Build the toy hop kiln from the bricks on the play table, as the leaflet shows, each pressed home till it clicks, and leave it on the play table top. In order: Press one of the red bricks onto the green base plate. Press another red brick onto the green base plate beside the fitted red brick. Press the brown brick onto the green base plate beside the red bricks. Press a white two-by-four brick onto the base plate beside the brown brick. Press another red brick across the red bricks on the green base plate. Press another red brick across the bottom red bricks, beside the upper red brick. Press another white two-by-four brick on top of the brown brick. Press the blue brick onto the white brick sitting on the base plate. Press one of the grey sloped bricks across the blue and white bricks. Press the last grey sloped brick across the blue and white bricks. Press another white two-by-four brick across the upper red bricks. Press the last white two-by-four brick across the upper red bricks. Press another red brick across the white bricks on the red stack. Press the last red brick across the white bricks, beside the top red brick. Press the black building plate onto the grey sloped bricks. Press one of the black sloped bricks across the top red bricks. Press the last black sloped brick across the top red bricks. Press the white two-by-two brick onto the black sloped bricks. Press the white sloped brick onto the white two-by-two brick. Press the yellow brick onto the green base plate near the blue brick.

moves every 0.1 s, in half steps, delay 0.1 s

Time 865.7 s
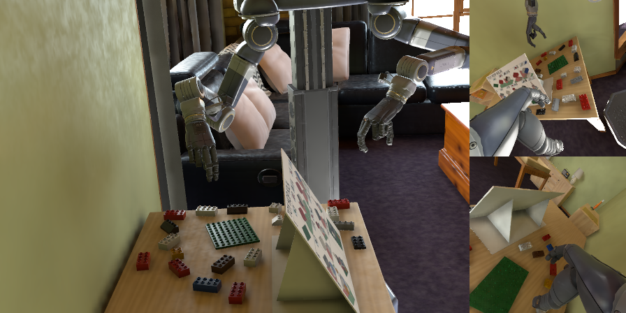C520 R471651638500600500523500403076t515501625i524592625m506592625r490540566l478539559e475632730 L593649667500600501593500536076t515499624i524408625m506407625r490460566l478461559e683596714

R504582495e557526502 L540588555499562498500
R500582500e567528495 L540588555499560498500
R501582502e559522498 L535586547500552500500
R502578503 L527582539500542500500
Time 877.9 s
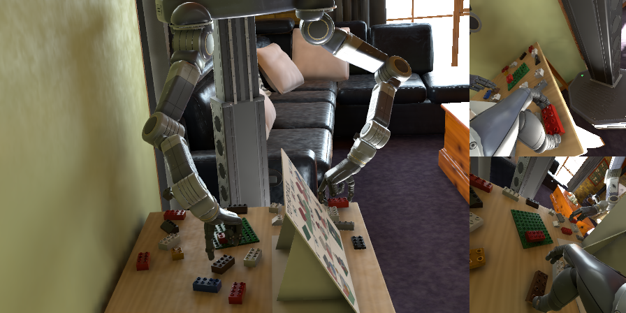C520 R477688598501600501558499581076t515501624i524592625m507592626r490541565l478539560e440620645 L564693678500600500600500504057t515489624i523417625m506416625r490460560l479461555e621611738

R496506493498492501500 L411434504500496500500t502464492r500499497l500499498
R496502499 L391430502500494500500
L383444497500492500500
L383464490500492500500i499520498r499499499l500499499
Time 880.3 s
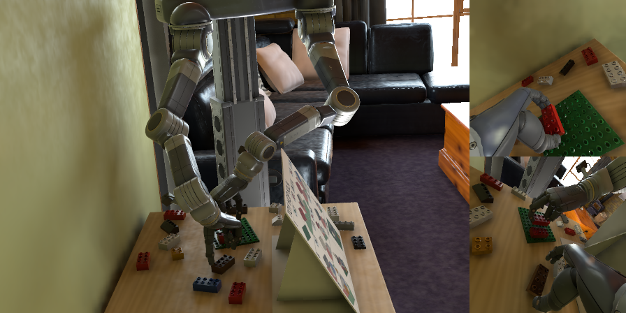C520 R476689596501600500554500584076t515501624i524592625m507592626r490540566l478539560e444616641 L478687640500600500597500523057t515489624i524417626m506416625r490458556l478458551e569621683

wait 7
L501498504
hold
hold
L501506504501498502500e499498496
L501516502503498501500
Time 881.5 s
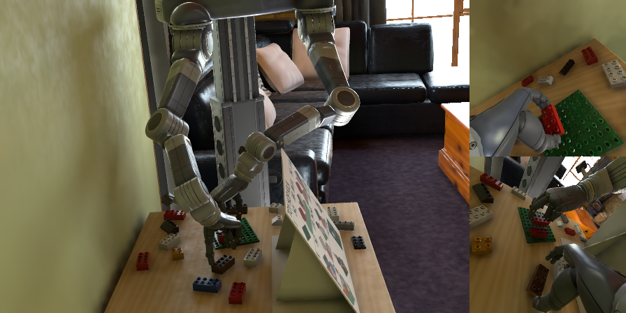C520 R476689596501600500554500584076t515501624i524592625m507592626r490540566l478539560e444616641 L478687640500600500597500523057t515489624i524417626m506416625r490458556l478458551e569621684

L502518499
L500516500
L503514501
L501510502
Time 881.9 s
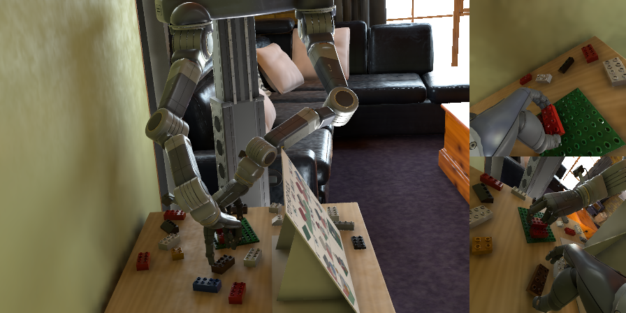C520 R476689596501600500554500584076t515501624i524592625m507592626r490540566l478539560e444616641 L478691640500600501597500524057t515489624i524417626m506416625r490458556l478458551e568621684

L501506502
hold
L501500504
L503500503
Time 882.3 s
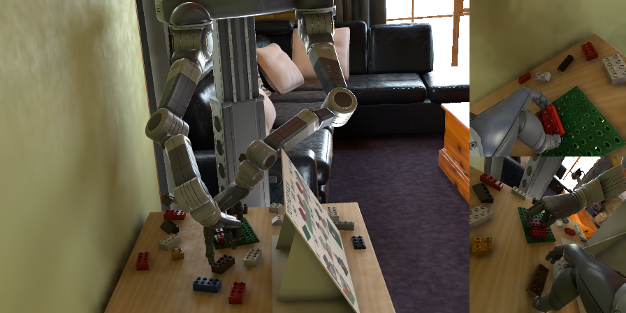C520 R476689596501600500554500584076t515501624i524592625m507592626r490540566l478539560e444616641 L478692640500600501597500524057t515489624i524417626m506416625r490458556l478458551e567621684

L503504503
L501510504
L501516504
L501522504
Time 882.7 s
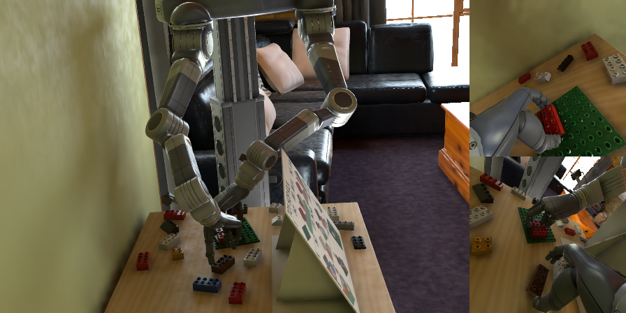C520 R476689596500600500554500584076t515501624i524592625m507592626r490540566l478539560e444616641 L478693640499600501597500524057t515489624i524417626m506417625r490458556l478458551e567622684

L501526504
L503530503
hold
L504526505
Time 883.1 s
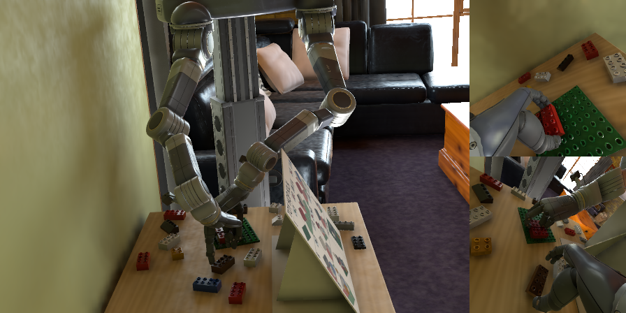C520 R476689596500600500554500584076t515501624i524592625m507592626r490540566l478539560e444616640 L478694640499600501597501524057t515491624i524419625m506418624r490458556l478458551e566622684

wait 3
L504524505
L504526505
L504528505
L504528505
hold
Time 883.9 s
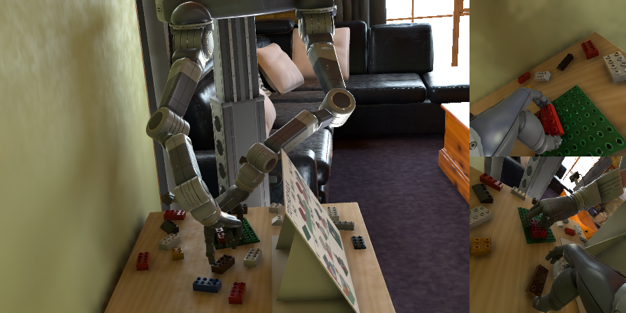C520 R476689596500600500554500584076t515501624i524592625m507592626r490540566l478539560e444616640 L478694639499600500597501524057t515491624i524419625m506418624r490458556l478458551e566622684

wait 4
L504518505t501480498i499509499m500508499
L504510505t499500500i500501500m500501500
L504504505t500502500i500499500m500499500
L504500505t500502500i500497500m500498500
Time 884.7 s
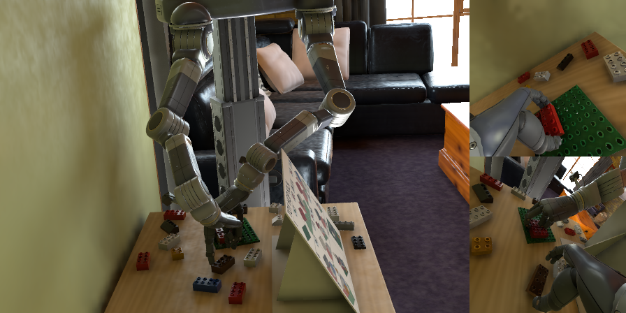C520 R476689596500600500554500584076t515501624i524592625m507592626r490540566l478539560e444616640 L478694639499600501597501524059t515492624i524418625m506418624r490458556l478458551e566622684

L504498505t500503500i500496500m500497500
L504494505t500507500i500492500m500492501r500501502l500501501
L501488504i500491500m500490501r500503503l501503503
L501484502t500503500i500495500m500495501r500501506l500501504
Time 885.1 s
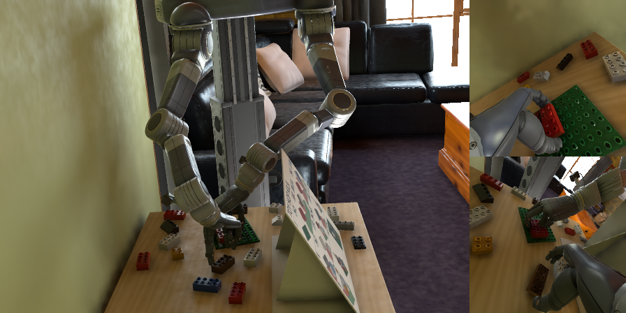C520 R476689596501600500554500584076t515501624i524592625m507592626r490540566l478539560e444616641 L479694640500600501597500524069t515497624i524413625m506413624r490458556l478458551e567622685

L501476502r500500504l500501503
L501470504t500499500r500500503l500499504
L501474502r500500502l501501504e509488491
L501480502r500500502
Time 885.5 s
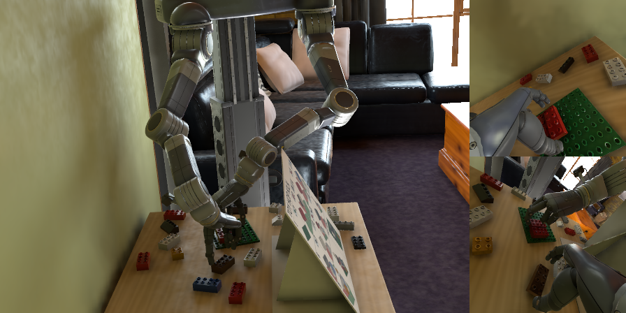C520 R476689596501600500554500584076t515501624i524592625m507592626r490540566l478539560e444616641 L479689640500600501597500524077t515500624i524408625m506408625r490460562l478460556e569621684

L501488502r500500502l501501502
Lr500500502
Lr500500502l500500501
hold
hold
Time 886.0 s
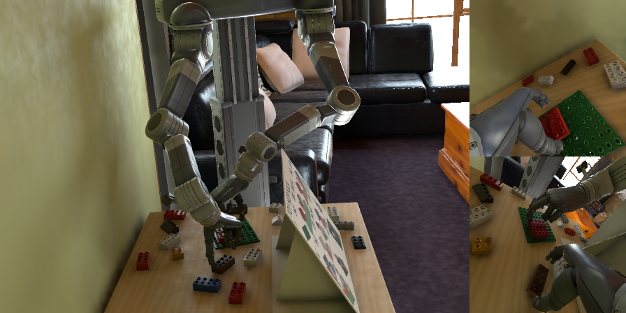C520 R476689596501600500554500584076t515501624i524592625m507592626r490540566l478539560e444616641 L479687640500600501597500524077t515499624i524408625m506408625r490460566l479461560e570620683

Lt517490502i500491498m500496500r500500502
Lt545465495i501475492m500483500r499500517l500501504
Lt555440477i502463483m499461493r496473548l497492529
Lt534425459i502463477m498454484r493421545l487458544
Lt497431456i501479484m498462479r494403513l478425523
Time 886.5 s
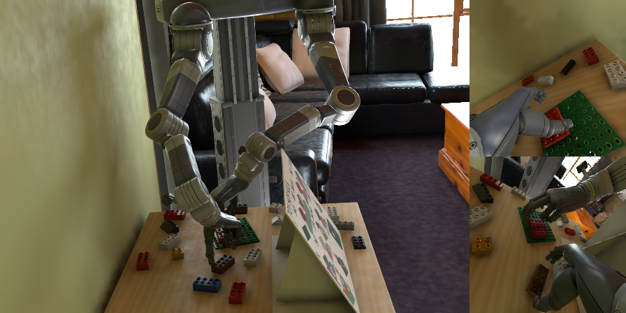C520 R476689596501600500554500584076t515501624i524592625m507592626r490540566l478539560e444616641 L479687640500600501597500524067t561466619i525382617m506387625r489458591l480461570e569620683

Lt483457471i501490491m499482487r496428482l483432497
Lt489484489i500496496r500479489l493468488
Lt496500501i497507507m500506505r500498498l499491493
Lt497514510i491537525m499543519r501521512l500504503
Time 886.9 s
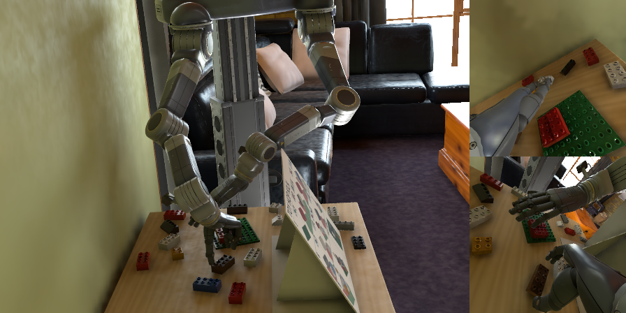C520 R476689596501600500554500584076t515501624i524592625m507592626r490540566l478539560e444616641 L478687640500600501597500524030t561399575i526359600m504351606r483361604l458386593e569620683

Lt488527513i491570527m500589503r504569509l507535512
Lt476539507i496579513m502591464r506591474l516569494
Lt468541495i499551501m503554452r506566449l517564467
Lm502515470r502524456l505536461
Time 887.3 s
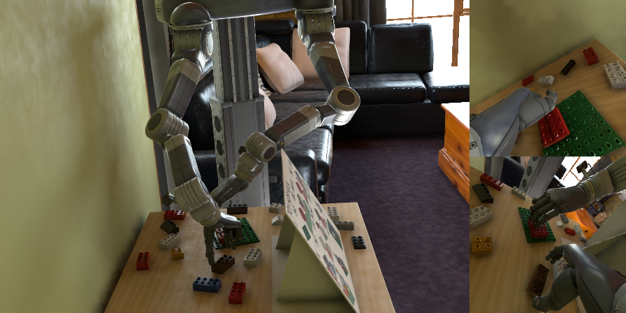C520 R476689596501600500554500584076t515501624i524592625m507592626r490540566l478539560e444616641 L479687640500600501597500524000t546426589i517427629m504441608r487436611l473426603e569620683

Lt488514494m500503491r501502482
Lt494505497m500500495r500500495
Li500503499r500500498l501500495
L503500501t498502499i501504499l501499496
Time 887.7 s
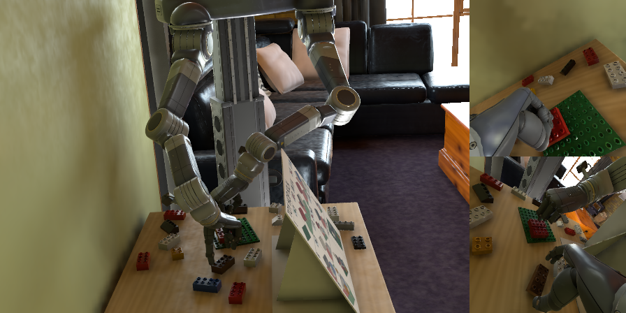C520 R476689596501600500554500584076t515501624i524592625m507592626r490540566l478539560e444616641 L479687640500600501597500524000t523454581i517448626m506457576r490460567l477462564e569620683

Ll500499497
L502502499
L501504497
L501506497
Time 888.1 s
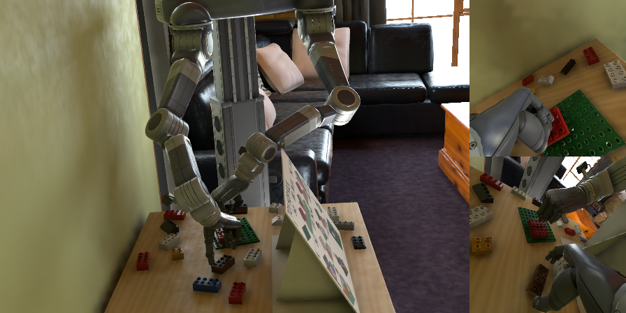C520 R476689596501600500554500584076t515501624i524592625m507592626r490540566l478539560e444616641 L479687639500600501597500524000t521456580i518452625m506456574r490460566l478461560e569620683

L502508499
L503508501
L503506501
L501506502
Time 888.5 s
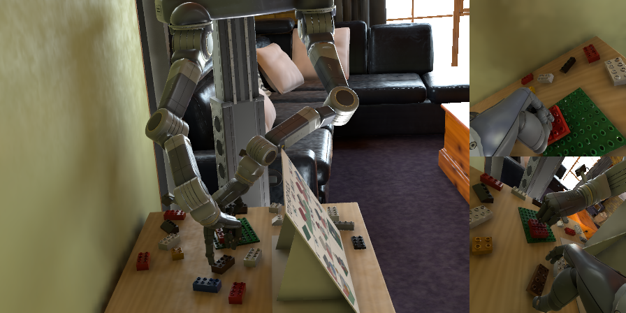C520 R476689596501600500554500584076t515501624i524592625m507592626r490540566l478539560e444616641 L479689639500600501597500524000t521456580i518452625m506456574r490460566l478461560e568620683

L501508504
L501510504
L501516504i499499500
L503524503i499498501
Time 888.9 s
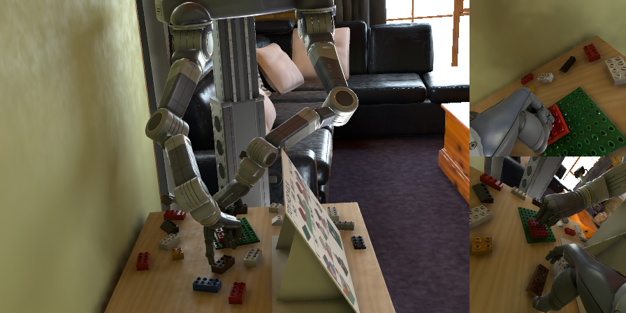C520 R476689596501600500554500584076t515501624i524592625m507592626r490540566l478539560e444616641 L479690639499600501597501524000t521456580i518454624m506456574r490460566l478461560e568621683

L506530504
L510534505501500497500i499495502
L511536507i499494502
L513538506
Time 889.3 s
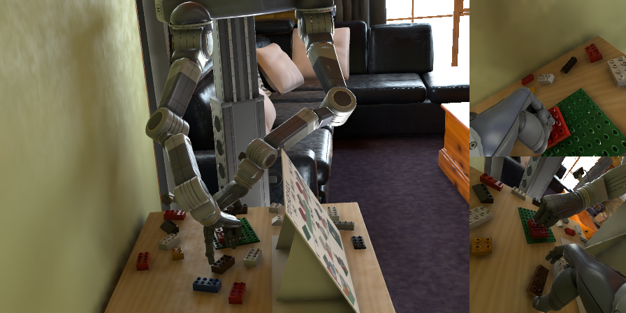C520 R476689596501600500554500584076t515501624i524592625m507592626r490540566l478539560e444616640 L477690638497600501597502525000t521457580i518459622m506456574r490460566l478461560e567621683

Li498490504
L516536509i497486505
Li497484506
Li497483506
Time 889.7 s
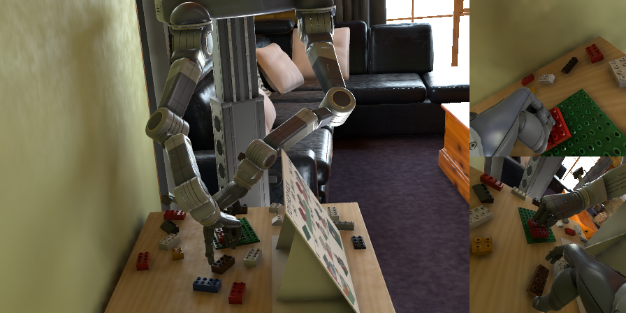C520 R476689596501600500554500584076t515501624i524592625m507592626r490540566l478539560e444616640 L477690638497600501597502525000t521456580i519460621m506456574r490460566l478461560e566621683

Li496482506
Li496482506
Li496481506
L513536508i496480506
L515526508i496479506
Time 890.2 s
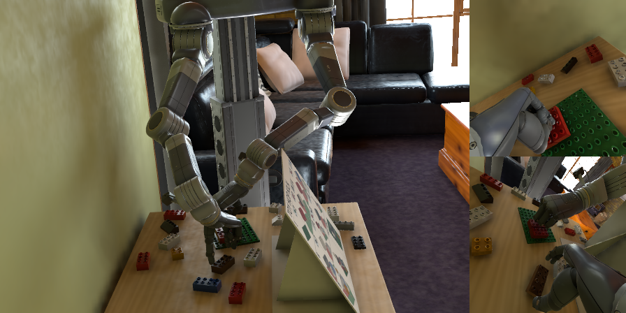C520 R476689596500600500554500584076t515501624i524592625m507592626r490540566l478539560e445616640 L477690638497600501597502525000t521456580i518459622m506456574r490460566l478461560e567621683

L518514509i496478506
L520508508
L519504506i497483503
L514498504i497485502
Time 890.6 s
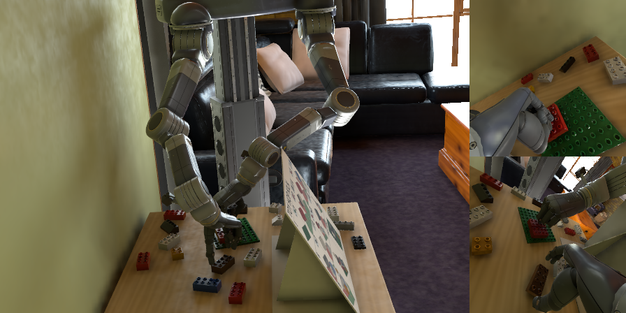C520 R476689596500600500554500584076t515501624i524592625m507592626r490540566l478539560e444616640 L480690639498600502597501525000t521456580i517450625m506456574r490460566l478461560e569621684

L508494504i498488501
L503484503
L501480504i499496500
L496486506i501507499e501490491
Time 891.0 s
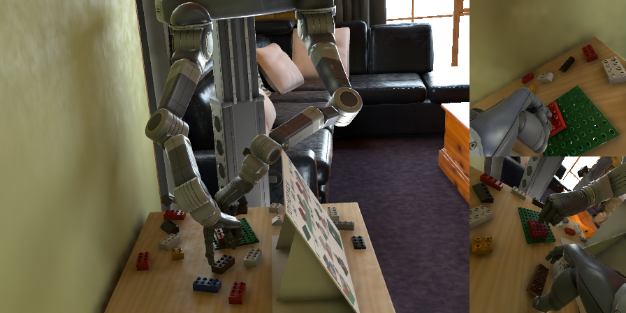C520 R476689596501600500554500584076t515501624i524592625m507592626r490540566l478539560e444616641 L482687639499600501597500525000t521456580i515439628m506456574r490460566l478461560e571622685

L489494506497500499500i501510498
L487498504i501509498
L489500506i501507498
hold
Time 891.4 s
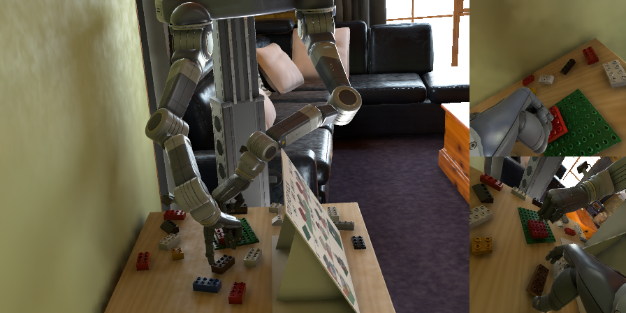C520 R476689596501600500554500584076t515501624i524592625m507592626r490540566l478539560e444616641 L479686640500600500597500525000t521456580i517449625m506456574r490460566l478461560e570620683

hold
L501498502
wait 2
Lt499500508i499491502m500501504
Lt498507528i500473505m499496523
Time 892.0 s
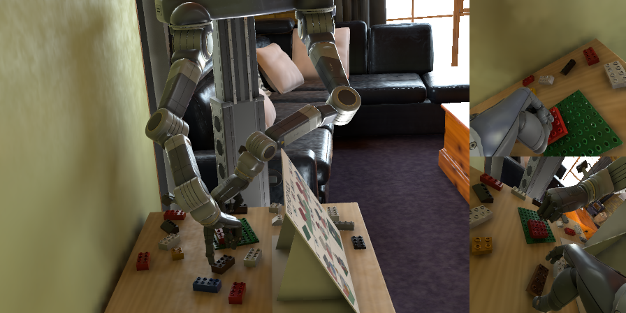C520 R476689596501600500554500584076t515501624i524592625m507592626r490540566l478539560e444616641 L479686640500600500597500525000t521456580i517452625m506456574r490460566l478461560e570620683

Lt496530541i502456502m498474543l501500500
Lt495553532i506457498m500448543
Lt496547513i506472496m501446524
Lt498526500i505485497m502468506
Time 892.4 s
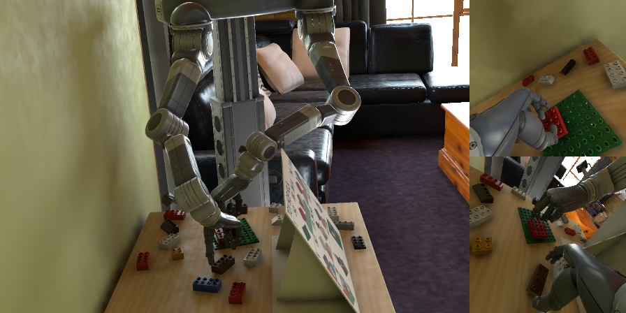C520 R476689596501600500554500584076t515501624i524592625m507592626r490540566l478539560e444616641 L479686640500600500597500525050t517485624i519409628m504431619r490460566l478461560e570620683

Lt500509498m501484500
Lt500503499
hold
hold
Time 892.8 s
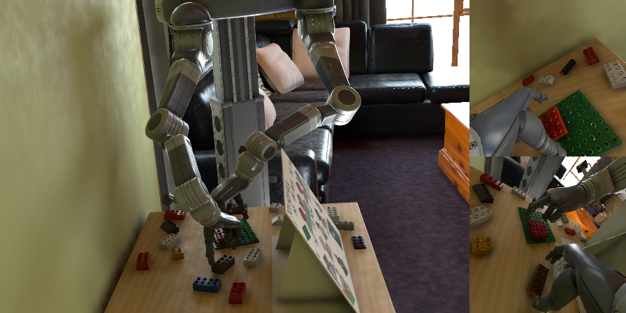C520 R476689596501600500554500584076t515501624i524592625m507592626r490540566l478539560e444616641 L479686640500600500597500525096t515511623i524396625m506394626r490460566l478461560e570620683

hold
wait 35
Lt500490502i500507501m500508500
L501500502i500512501m500512500
L500500500498502501500t500491501i500509500m500511500
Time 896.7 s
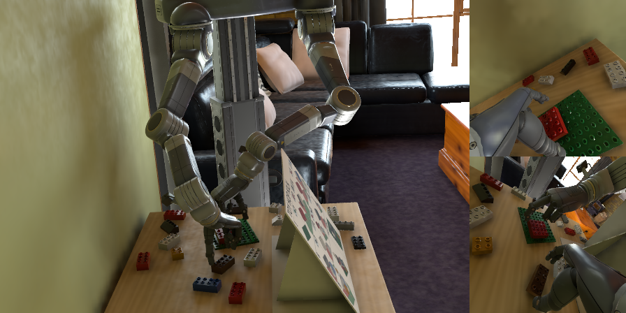C520 R476689596501600500554500584076t515501624i524592625m507592626r490540566l478539560e444616641 L479686640500600500597500525092t515507624i524402627m506399626r490460566l478461560e570620683

L497502499t500495500m500505500
L497508499500502500500t500496500m500503500
L498512501t500496501i500499500m500503500r500500499
L501516502500502500500t500489500i500504500m500507499r500500497l501499498
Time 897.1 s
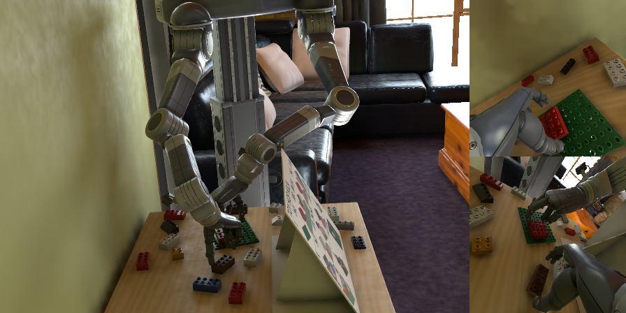C520 R476689596501600500554500584076t515501624i524592625m507592626r490540566l478539560e444616641 L478688639500600500597500523077t515499625i524408626m506407625r490460566l478461560e569620683

L501518502t500497500i500501500m500501500r500500499l501500500
L501516502t500492500i500504500m500503500r500500499l501500499
L501514502t500500499i500502499m500504500r500500502l500500501
L501508504t500498499m500505500
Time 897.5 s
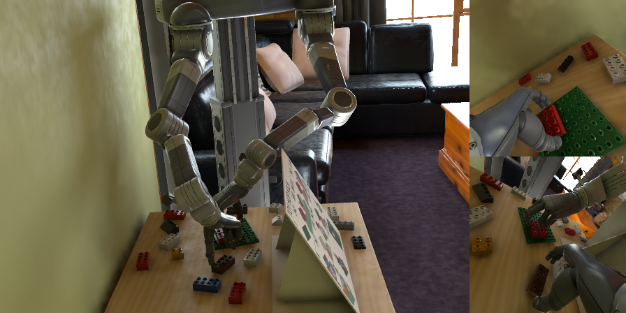C520 R476689596501600500554500584076t515501624i524592625m507592626r490540566l478539560e444616641 L478692639500600500597500522065t515491625i524411626m506411625r490460565l479461559e567621683

L501504504t500504500i500504500m500505500r500500501
Li500506500m500499500
Lm500499500
L501498502t500501500i500505500
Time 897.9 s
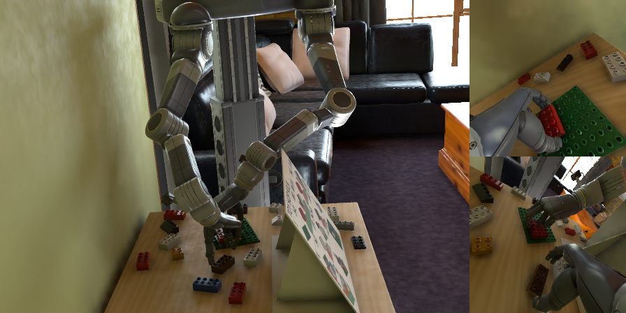C520 R476689596501600500554500584076t515501624i524592625m507592626r490540566l478539560e444616641 L478693639500600500597500522064t515494625i524416625m506414625r490460566l479461560e567621684

Lt500501500i500505500
Lt500494500i500503500m500503500
Lt501479499i499508500m500510499r500500497l500500498
Lt502466495i499514498m500515497l501500497
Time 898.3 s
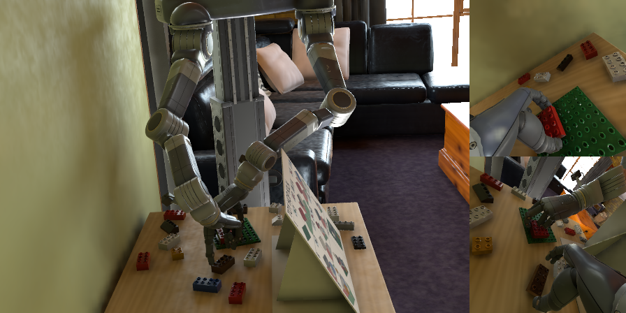C520 R476689596501600500554500584076t515501624i524592625m507592626r490540566l478539560e444616641 L478693639500600500597500522062t515494625i524419625m506416625r490460566l478461559e567621684

Lt503466494i498518497m500514497r500500497
L501504502t503465493i498522496m500517496r500500497l501499497
L501508502r500500497
L503514503r500500497l500500498
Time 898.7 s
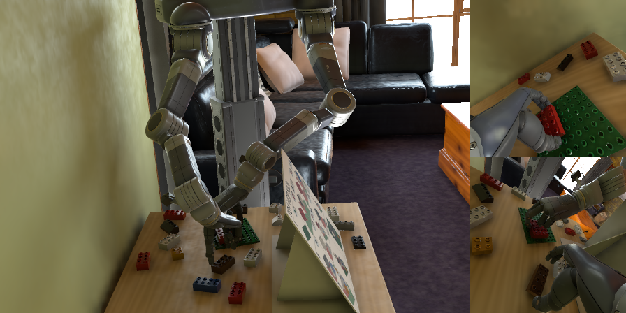C520 R476689596501600500554500584076t515501624i524592625m507592626r490540566l478539560e444616641 L478693639500600500597500522057t515491625i524419625m507419625r490460562l479460556e566621684

L503520503r500499497l500500498
L503524503
L503528503t502463493i498519497r500499498l500499498
hold
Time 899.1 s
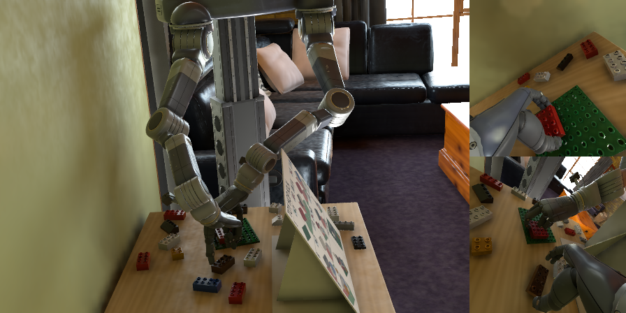C520 R476689596500600500554500584076t515501624i524592625m507592626r490540566l478539560e444616640 L478694639499600500597501522057t515493624i524421625m507420624r490459558l479460553e565622684

L508522504r500499498l500499498
hold
hold
Lr499499499
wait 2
R500504500 L506514504t501480499i499509499m500507499
R500510500 L506508504t500499500i500501500m500501500
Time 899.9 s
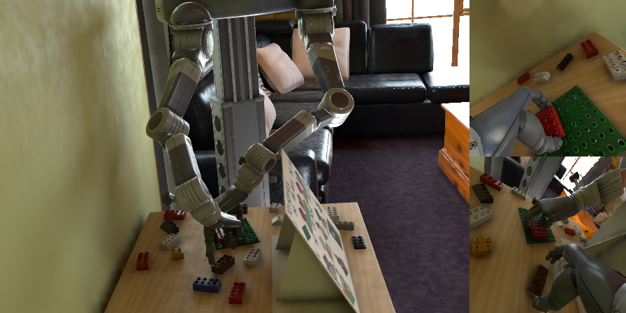C520 R476689596500600500554500584076t515501624i524592625m507592626r490540566l478539560e444616640 L478694639499600500597501522057t515493624i524421625m507421624r490458556l478459551e565622684

R500518500 L506504504t500502500i500499500m500499500r501500500
R501524502t500506500i500496500m500496500 L506500504t500503500i500498500m500498500
R503520503t500507500i500495500m500495500 L506498504t500503500i500497500m500497500
R501510504t500506500i500495500m500495500 L503496503t500506500i500490500m500491500r500501502l500501501
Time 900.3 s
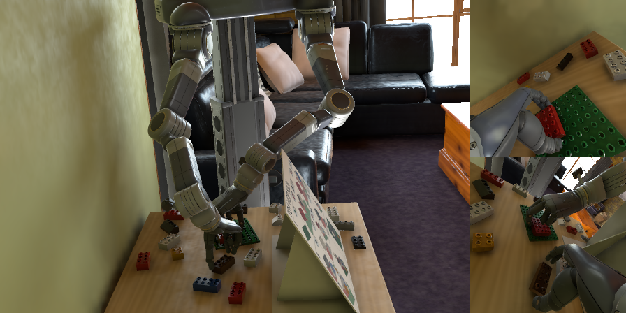C520 R476693596501600500554500584074t515502624i524591625m507591626r490540566l478539560e447616640 L478694639500600500597500522063t515496624i524419625m507418624r490458556l478459551e566622684

R501502504t500506500i500495500m500495500 L501490504t500504500i500490500m500490501r500503503l501503503
Rt500505500i500495500m500495500 L499482504t500501500r500501506l501502505
Rt500501500i500495500m500495500 L501462502t500498500r500501504e513486487
Rt500507500i500497500m500497499 L501440502r500500503l500500502e520480483
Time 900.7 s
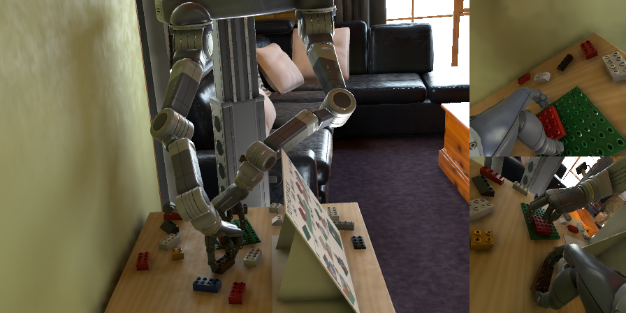C520 R476695596501600500554500584061t515509624i524585625m507585626r490540566l478539560e448616639 L478692639500600500597500522077t515501624i524409625m507408625r491460560l479461554e567622684

Rt501522498i499492500m499492498r500500498l501500498 L503428501r500500502l500500502e520478485
Rt502535494i499486499m499486497r500500497 L504430505e519480487
Rt503536492i499483498m499484496r500500497l501500497 L508448512r499500502l500500502
Rt503536492i499481498m500482496r500500497 L520470523r499500502
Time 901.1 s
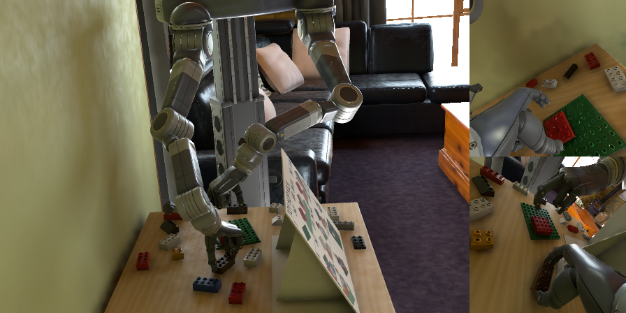C520 R476695596500600500554500584058t515511624i523584625m506584625r490540564l479539558e448616639 L478678639500600500597500522076t515499624i524408625m507408625r491460563l479461557e571617681

R503492509500502500500r500500497l501500498 L542486543r500500502l500500502
R508482518r500500497l500500498 L561496564
R516466537500502500500r500500497l500500498 L571500573r500500501e571526561
R524452553500504500500 L575500572e571520567
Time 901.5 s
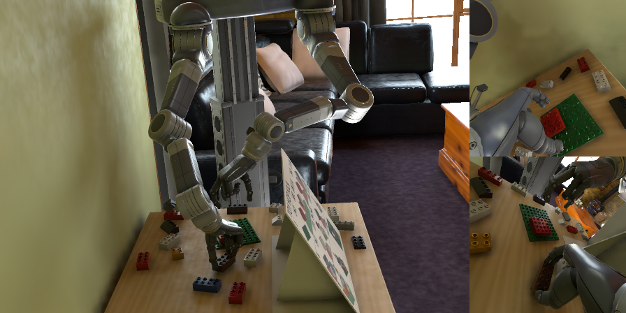C520 R477693597501600500555500584058t515511624i524584626m507584625r490540561l479539555e445618641 L487674648500600500597500522076t515499624i524408625m507408625r490460565l478461559e582621688

R533450575500506500500r500501497l500501498e461538561 L582500568e571516575
R544456595500508500500e472546575 L590500563e574508583
R552470607500508500500e490552583 L600500553502512499500
R556486610500508500500r499501499l500501499e508550586 L607500542502530499500
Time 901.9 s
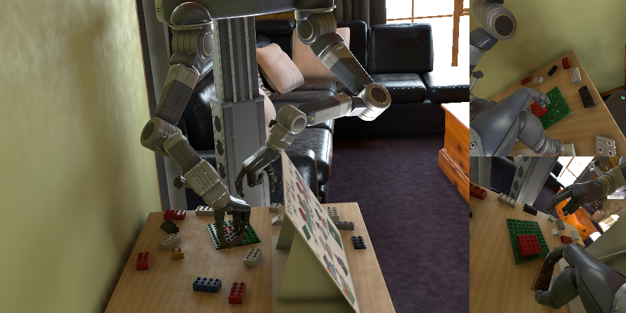C520 R484683613500600500558500581058t515511624i524584626m507584625r490541557l479540553e437627656 L505674662499600499597501523076t515499624i524408625m507408625r490460566l478461560e598624705

R553496609502508499500 L614502525501542497500
R549500604502508499500 L616504512501550497500
R544500593500508500500r500502499l500501499 L618512501502552499500
R537500580500506500500 L621522491500552500500
